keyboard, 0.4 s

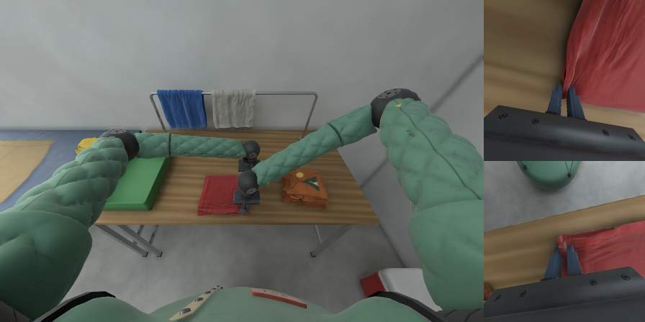R 17 711 365, -4 100 0, -100 -4 -1, 11. L 33 712 551, -4 100 0, -100 -4 0, 11. Base. Head 0 46. Camera 729, 0 73 69, 100 0 0

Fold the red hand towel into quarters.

R> a15 r26 w1 l2 x5 L> a16 r29 l2 x3
